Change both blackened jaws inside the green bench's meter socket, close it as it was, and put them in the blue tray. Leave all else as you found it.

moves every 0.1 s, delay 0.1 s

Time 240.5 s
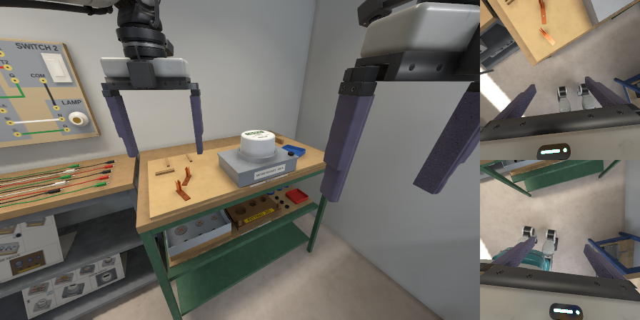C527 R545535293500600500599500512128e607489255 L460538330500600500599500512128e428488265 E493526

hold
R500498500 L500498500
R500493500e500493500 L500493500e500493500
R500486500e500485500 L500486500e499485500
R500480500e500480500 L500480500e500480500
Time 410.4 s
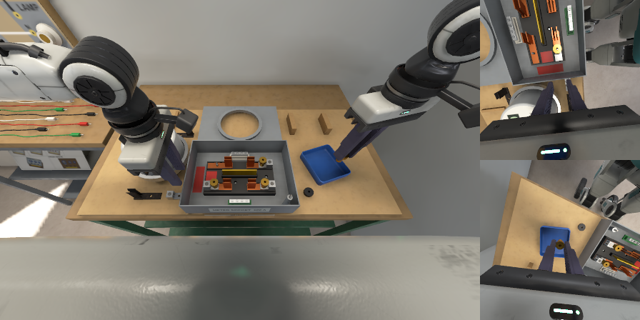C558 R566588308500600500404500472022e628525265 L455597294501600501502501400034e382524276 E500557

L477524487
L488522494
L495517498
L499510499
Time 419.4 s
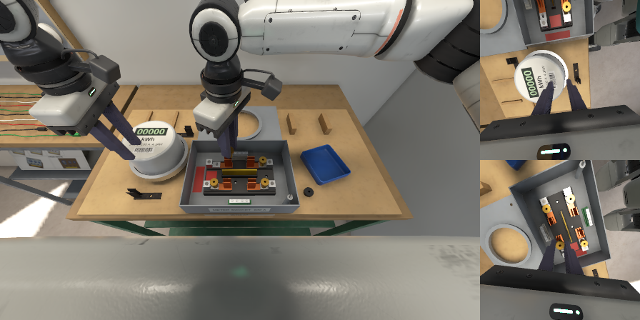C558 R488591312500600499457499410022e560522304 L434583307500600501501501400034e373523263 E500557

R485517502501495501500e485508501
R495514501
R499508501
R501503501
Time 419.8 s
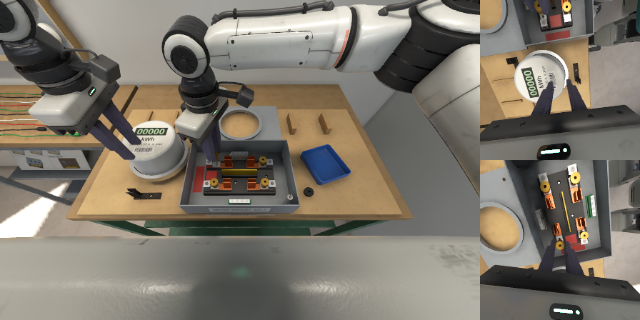C558 R482597313500600500463500407022e556524304 L434582307500600501501501400034e373523263 E500557

R501502500
hold
hold
hold
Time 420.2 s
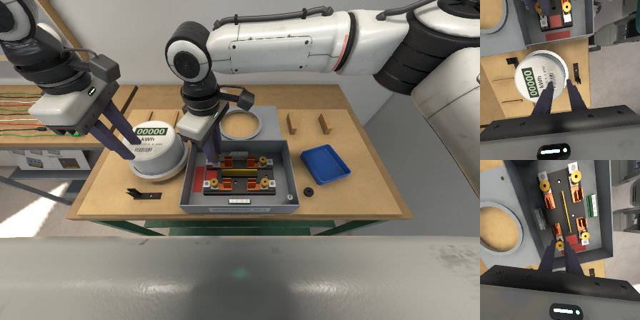C558 R482598313499600500463500407022e557525304 L434582307500600501501501400034e373523263 E500557

R500502500
R500504500500500499500
R500507500
R500509500
R500510500
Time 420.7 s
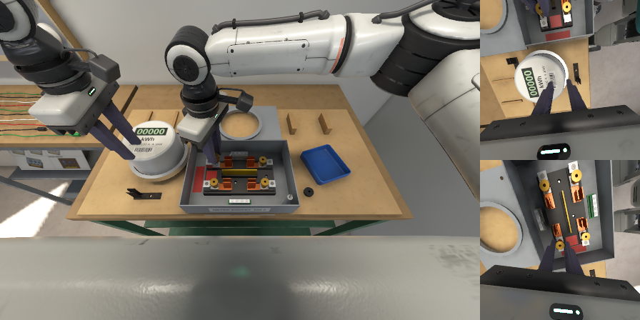C558 R482601313500600500463500407022e556526304 L434582307500600501501501400034e373523263 E500557

R500508500
R500506500
R500504500
hold
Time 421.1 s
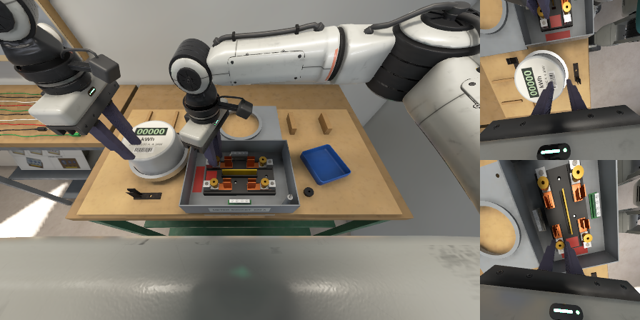C558 R482603313500600500463500407022e556528305 L434582307500600501501501400034e373523263 E500557

L500500500
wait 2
R500502500500524500500
R500502500500549500500e499498500
R500502500500558500500
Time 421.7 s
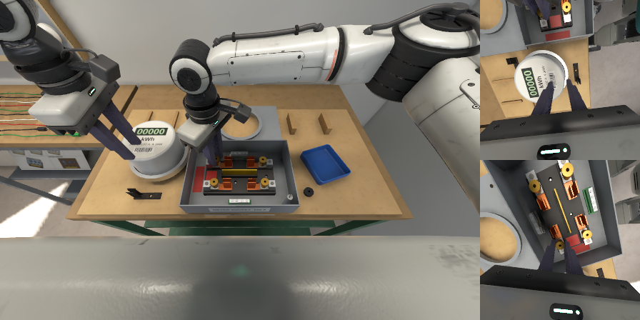C558 R482603313500600500433500425022e556528305 L434582307500600501501501400034e373523263 E500557

R500502500500559500500e501494499
R500502500500559500500
R499502500500559500500
R499502499500559501500e499497500
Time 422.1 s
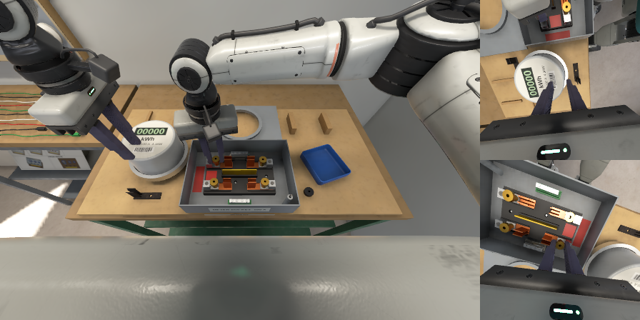C558 R482603313500600500400500503022e555525304 L434582307500600501501501400034e373523263 E500557

R499502499500559501500
R499502500500559501500e499493499
R499502500500559501500
R499502500500559501500
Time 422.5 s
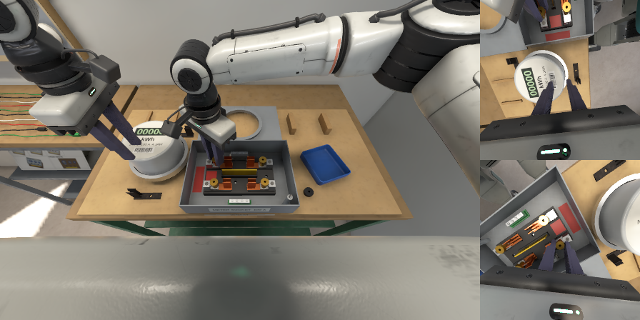C558 R482603313500600500439500579022e555523304 L434582307500600501501501400034e373523263 E500557

R499502500500556501500e499493499
R499502500500541500500
R499502500500524500510
R499502500500511500503
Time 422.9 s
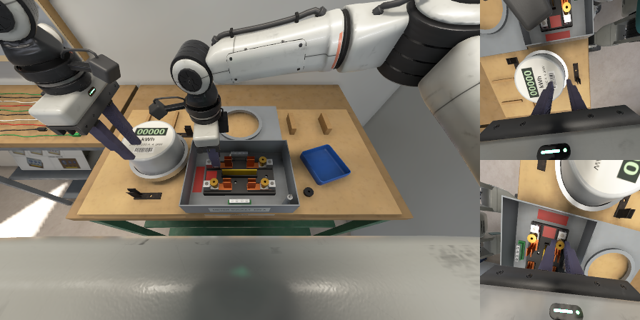C558 R482603313500600500496500600022e555521304 L434582307500600501501501400034e373523263 E500557

R497502500
R489502503
R484501504
R488500498
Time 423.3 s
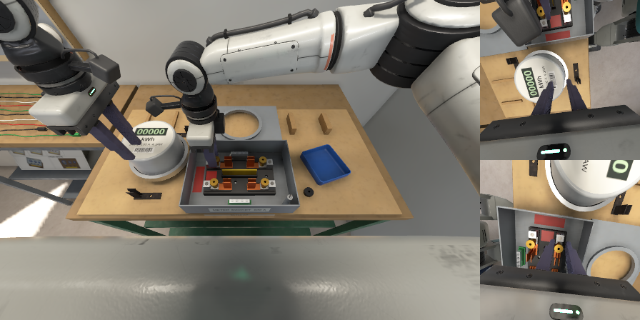C558 R477604314500600500499500600025e551522303 L434582307500600501501501400034e373523263 E500557

R498499493
R518500493
R532500498e533493501
R527500502499500500500
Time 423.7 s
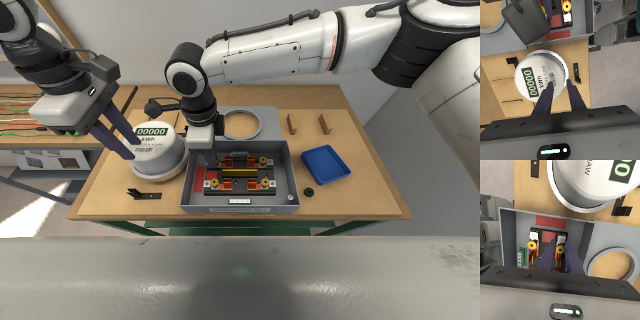C558 R484604312499600501498499600025e557520303 L434582307500600500501500400034e373523263 E500557

R509500506
R483500507
R468500502
R474500498
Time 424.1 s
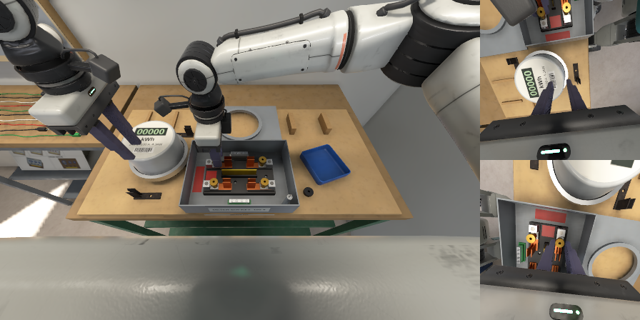C558 R478604314500600499498501600025e553522304 L434582307500600501501501400034e373523263 E500557

R493500494
R517500493
R532499498e531493501
R527500502
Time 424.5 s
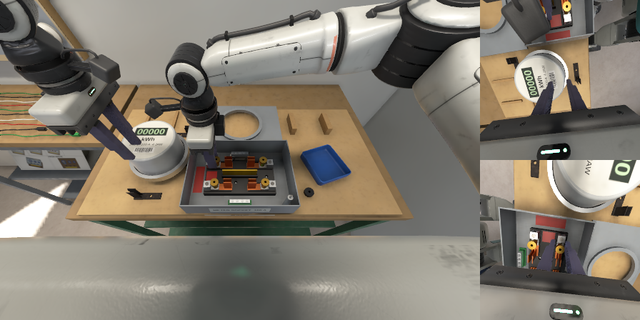C558 R484604312499600501498499600025e558521303 L434582307500600500501500400034e373523263 E500557

R509500506
R483500507
R467500502
R473500498
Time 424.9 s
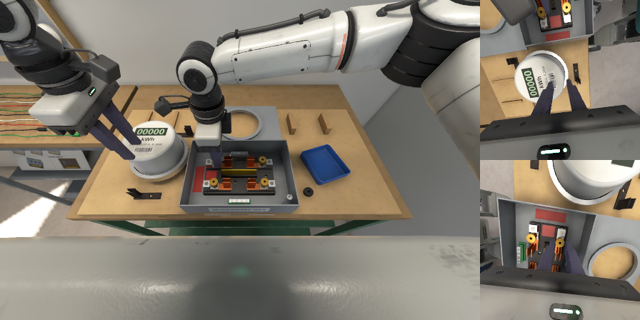C558 R480604313500600499498501600025e552522304 L434582307500600501501501400034e373523263 E500557

R492500494
R517500494e516495501
R532499498e532493501
R527500502e525495500
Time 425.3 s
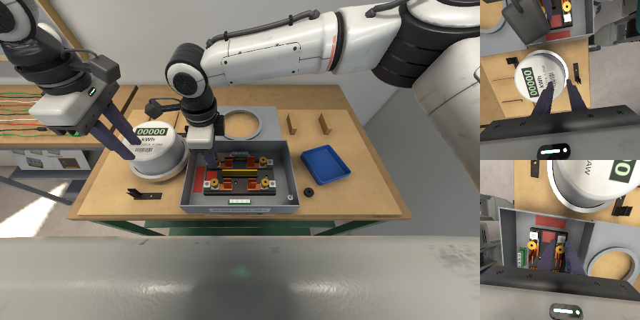C558 R484604312499600501498499600025e557521303 L434583307500600500501500400034e373523263 E500557

R509500506e506500500
R483500507
R467500502
R473500498
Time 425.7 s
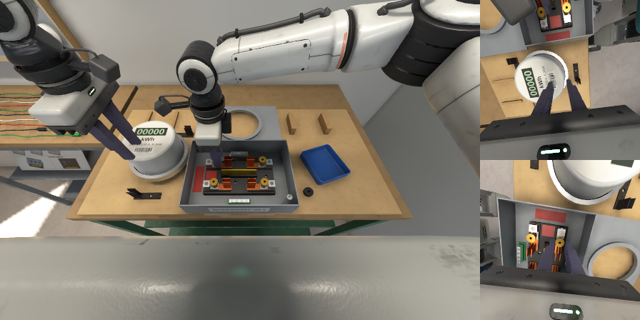C558 R480604314500600499498501600025e552522304 L434582307500600501501501400034e373523263 E500557

R492500494
R517500493
R532500498e531493501
R527500501
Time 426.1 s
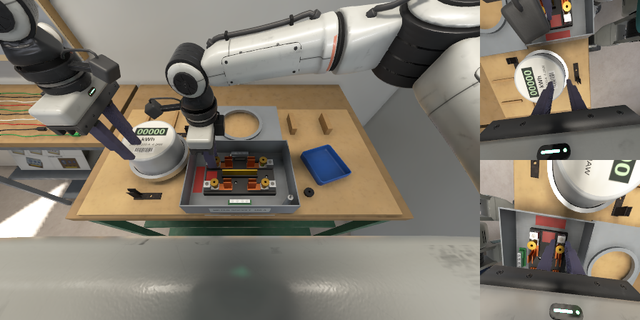C558 R484604312499600501498499600025e557520303 L434583307500600500501500400034e373523263 E500557

R509500506
R483500507
R467501502
R473500498
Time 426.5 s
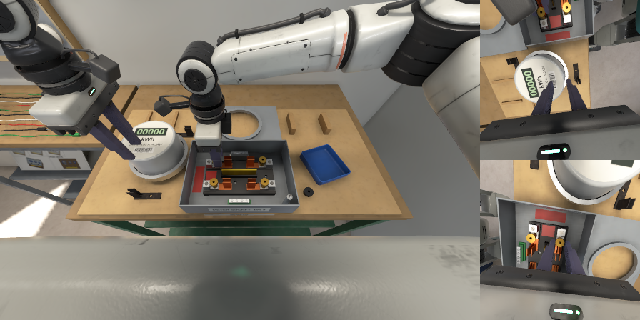C558 R480604313500600499498501600025e552522304 L434582307500600501501501400034e373523263 E500557

R492500494
R517500494
R532500498e532493501
R527501502
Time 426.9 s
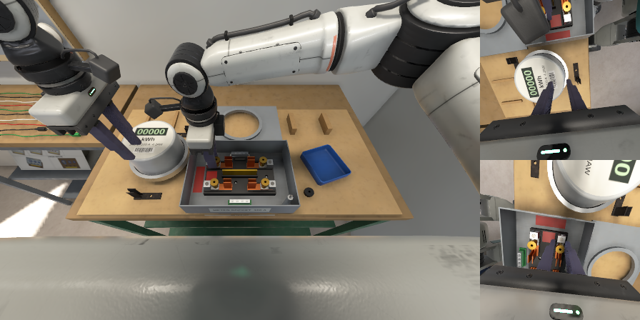C558 R484604312499600501498499600025e557521303 L434583307500600500501500400034e373523263 E500557

R511500506
R493500504
R483500498
R485500498
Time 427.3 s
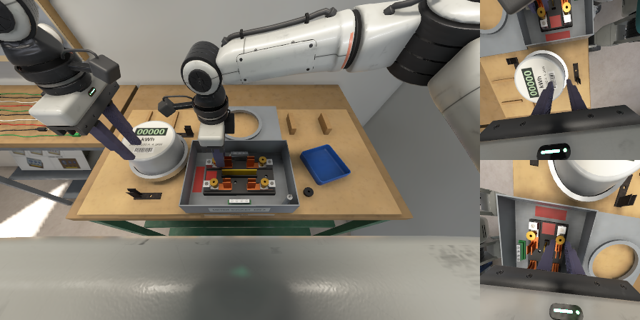C558 R483604313500600500498500600025e556521304 L434582307500600501501501400034e373523263 E500557

hold
hold
hold
R491500503
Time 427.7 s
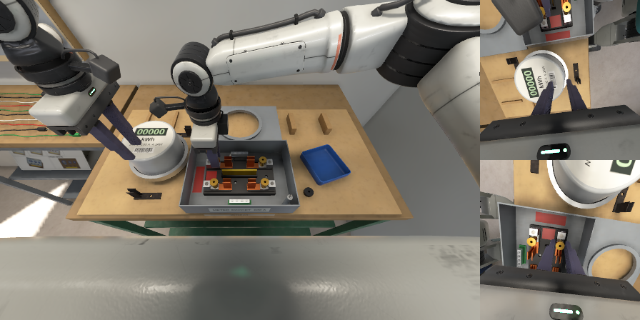C558 R482604313500600500498500600025e555521304 L434582307500600501501501400034e373523263 E500557

R483500504
R486500498
R498500493
R518500493
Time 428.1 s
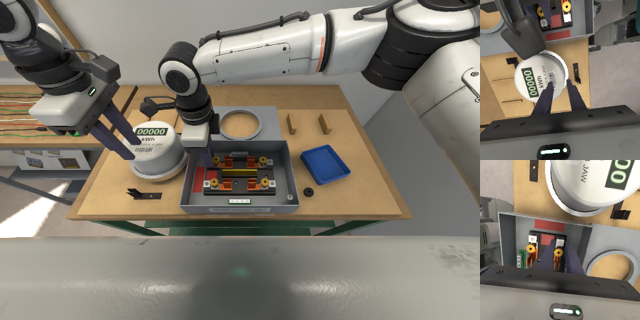C558 R477604312500600500498500600025e551522303 L434583307500600501501501400034e373523263 E500557

R532500499e531493501
R528500502
R509500506
R483500506
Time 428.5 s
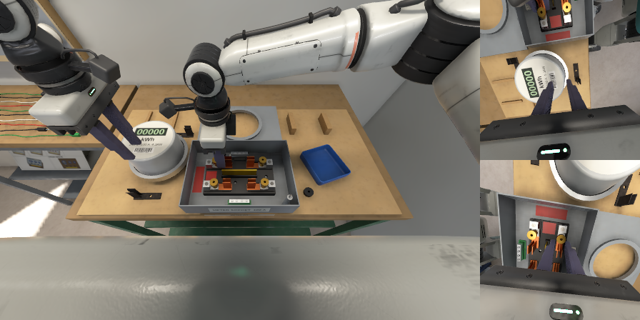C558 R486604314499600500498500600025e559521304 L434582307500600501501501400034e373523263 E500557

R467500502
R474500498
R492500494
R517500494
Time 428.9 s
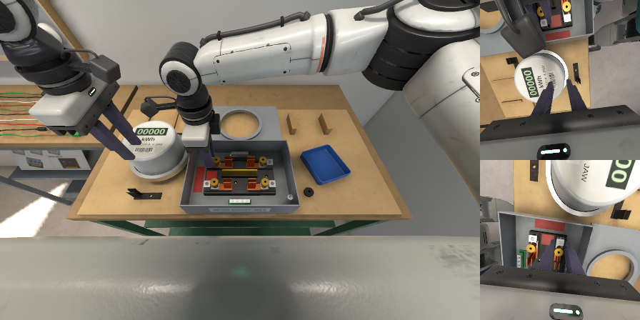C558 R478604312499600500498500600025e551522303 L434583307500600501501501400034e373523263 E500557

R532499498e531493501
R527500502
R509500506
R483500507
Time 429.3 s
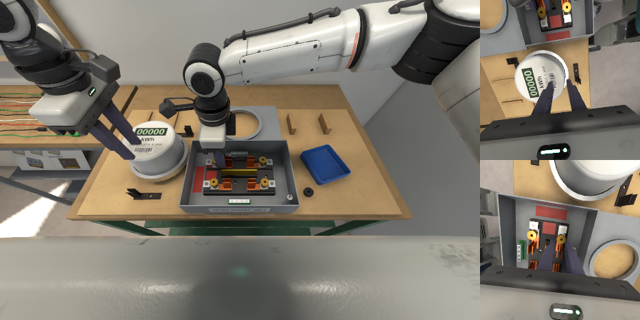C558 R486604314499600500498500600025e559521304 L434582307500600501501501400034e373523263 E500557

R467500502
R473500498
R490500494
R508500496
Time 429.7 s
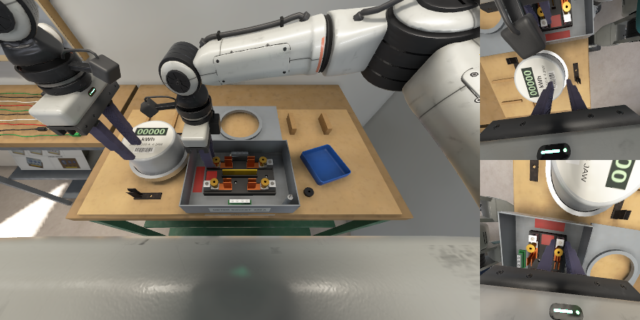C558 R477604312500600500498500600025e551522303 L434582307500600501501501400034e373523263 E500557

R516499502e515496501
R516500503500501499475e512495500
hold
hold
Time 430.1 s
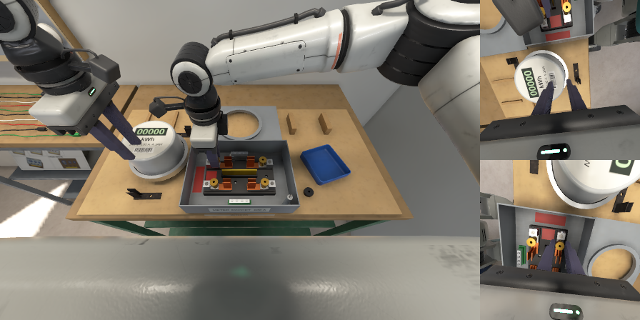C558 R482604313500600500499500600025e555521304 L434582307500600501501501400034e373523263 E500557

hold
R499500500499503500500
R499500500499522500500
R499500500500543500500
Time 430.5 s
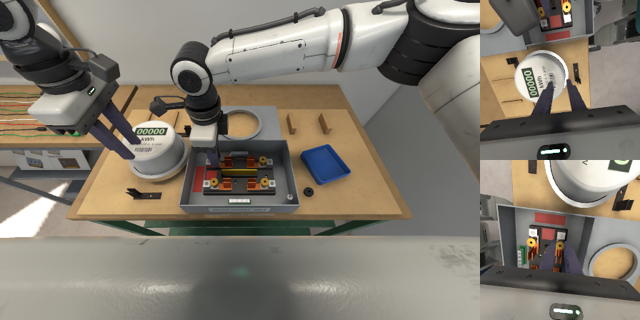C558 R482604313500600500522500598020e554521304 L434582307500600501501501400034e373523263 E500557

R500500500500552500500e499491498
R500500500500554501500
R500500500500556501500
R500500499500557500500e497491498
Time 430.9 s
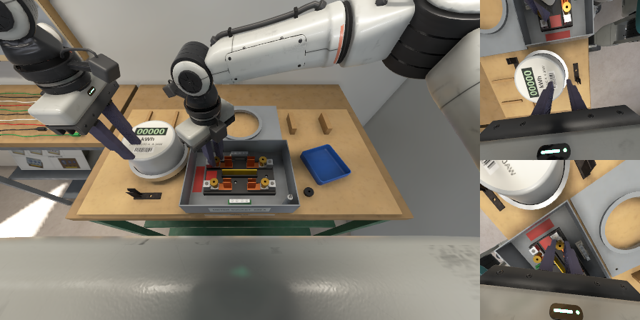C558 R482604313500600500579500562021e554518303 L434582307500600501501501400034e373523263 E500557

R499500499499557500500
R499500500500556500500e496490497
R499500500500555501500
R499500500500552501500e496491497
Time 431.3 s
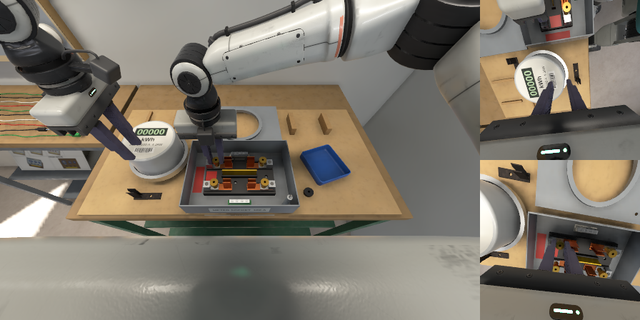C558 R482604313500600501599500484022e552514302 L434583307500600500501500400034e373523263 E500557

R499500499500539500500
R499500500500524500500
R499500500500512501500
hold
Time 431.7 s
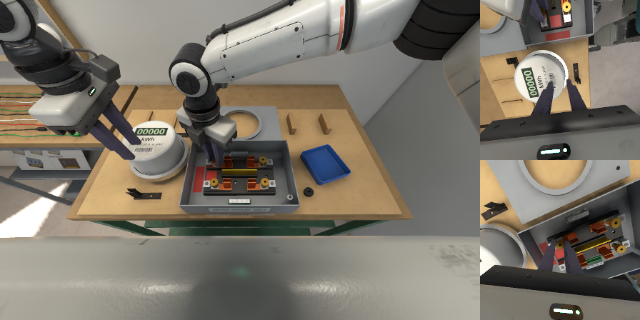C558 R482604313500600500584500446021e551512301 L434582307500600501501501400034e373523263 E500557

hold
R500500501500516500500
R500500501500530500500e497493497
R500500501500522500500
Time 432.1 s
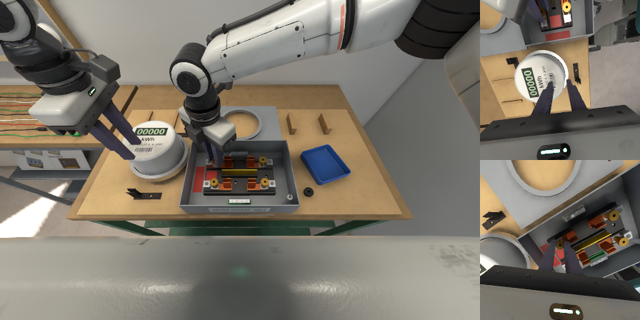C558 R482604313501600500571500429021e551510300 L434582307500600501501501400034e373523263 E500557

R499500500500509500500
hold
hold
R500500500500502501511
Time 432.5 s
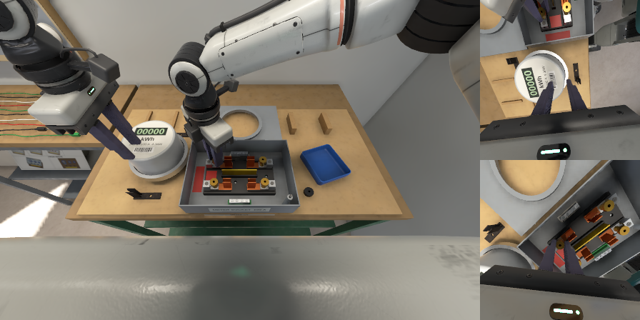C558 R482604313501600500566500425021e550510300 L434582307500600501501501400034e373523263 E500557

hold
hold
R499499500500502500500
hold
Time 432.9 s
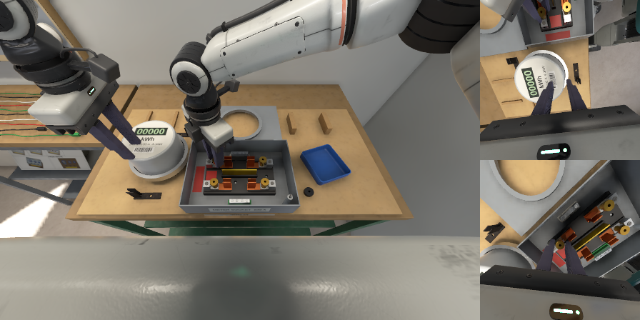C558 R482604313500600500565500424032e551510300 L434582307500600501501501400034e373523263 E500557

R500500500
hold
hold
R500499500
R500495500
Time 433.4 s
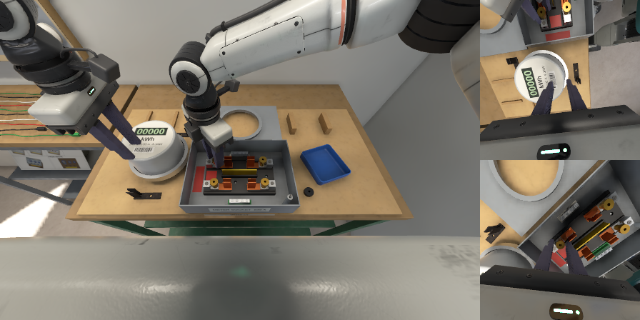C558 R482604313500600500565500424032e551510300 L434582307500600501501501400034e373523263 E500557

R501489501500499500508
R502483504500494500500
R503480509500488500540
R506485518500476500540
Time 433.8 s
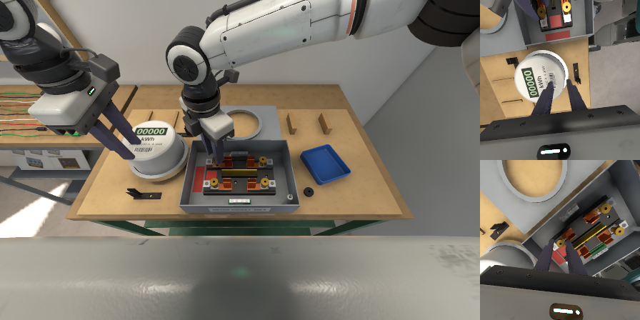C558 R482597315500600500571500430044e553508300 L434582307500600501501501400034e373523263 E500557

R509492526500463500540e508508504
R512498531500456500539e507512505
R513499534500453500500e506514505
R513500534501451499500e504516505
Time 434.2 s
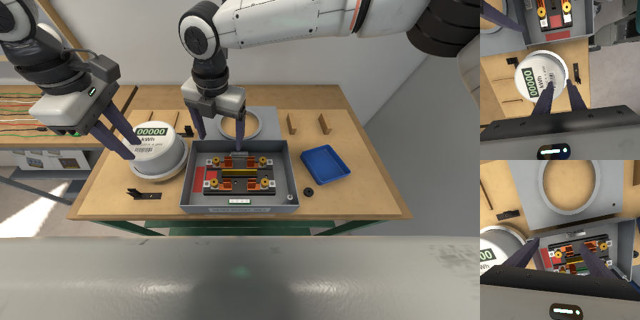C558 R488595330500600500600500493105e556513302 L434582307500600501501501400034e373523263 E500557

R513500534501451500500e503514504
R513501534501451500500e499514504
R512501534501451500500e497514503
R512501533501451499500e493512502
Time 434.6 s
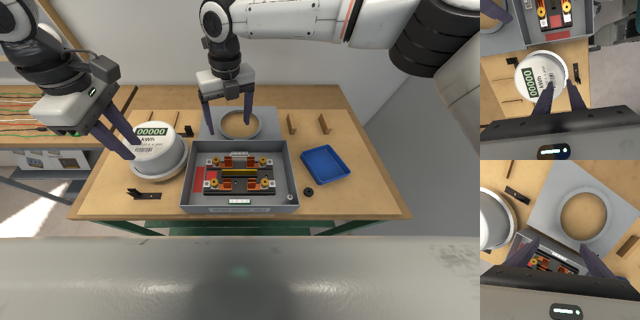C558 R492595343499600500584501555105e556519303 L434582307500600501501501400034e373523263 E500557

R512502533501452499500e489513502
R511507532501452500500e487514502
R511513530500453500500
R509519524501460500500
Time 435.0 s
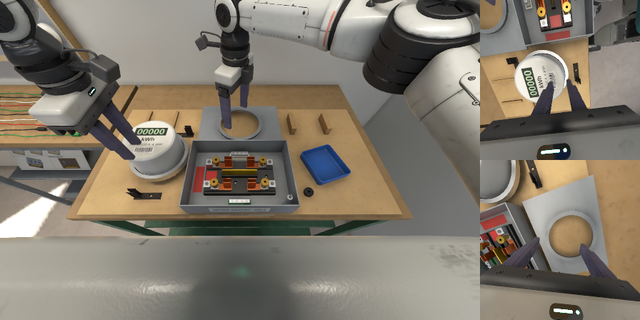C558 R497598356499600499528501596105e550526304 L434582307500600501501501400034e373523263 E500557

R506523517501470500500
R503520510501483500500
R501515505
R500508502501499500500
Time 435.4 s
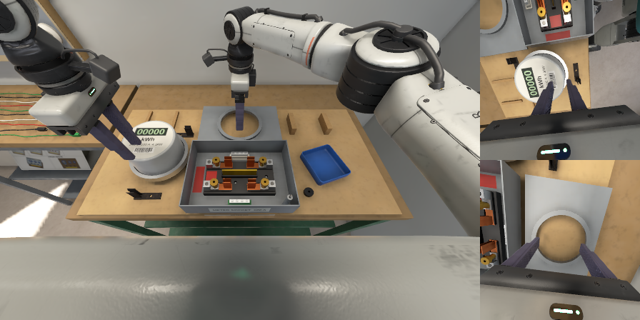C558 R499607361499600499499501600105e547533304 L434582307500600501501501400034e373523263 E500557

R500503500
R500501500
hold
hold
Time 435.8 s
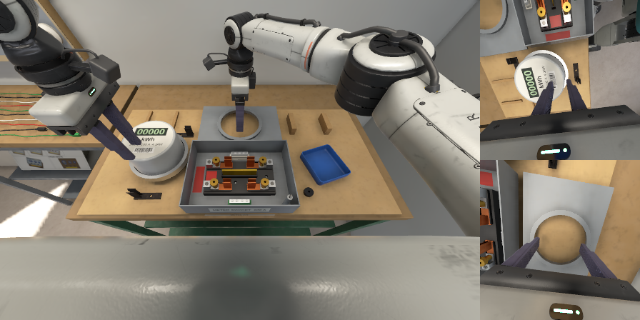C558 R499608361499600500499500600105e547533304 L434582307500600501501501400034e373523263 E500557

hold
R500505500
R501510500
R501516501
R500518501
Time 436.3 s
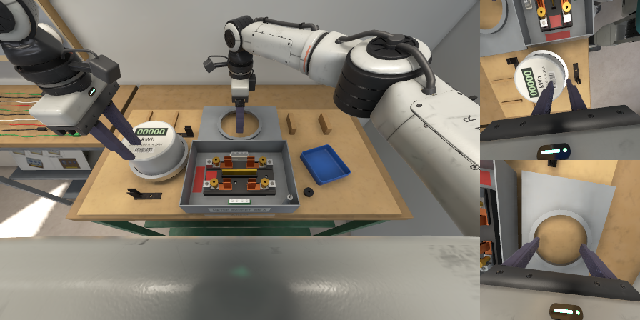C558 R499611361500600500499500600105e547535304 L434582307500600501501501400034e373523263 E500557

R499514500500500499500
R500508501500500499523
R500504500
hold
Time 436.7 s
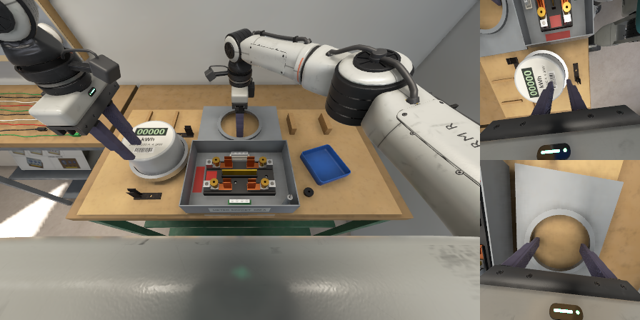C558 R499616362500600500499500600106e545538303 L434582307500600501501501400034e373523263 E500557

hold
hold
hold
R501495500
R501488500
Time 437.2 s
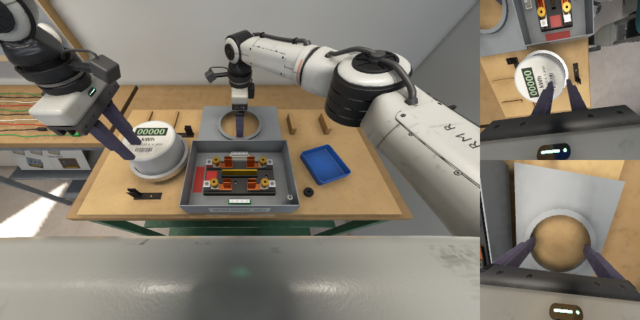C558 R499615361500600499499501600125e545538303 L434583307500600500501500400034e373523263 E500557

R500477501
R499469500e503480501 Le500501500
R499465500 Le501497500
R500465498
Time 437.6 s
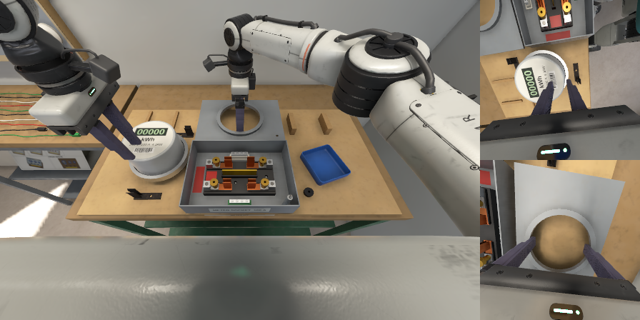C558 R499603362500600500499500600125e546531303 L434582307500600501501501400034e373523263 E500557

R499469489
R500475479
R500483466
R500490456e537480498
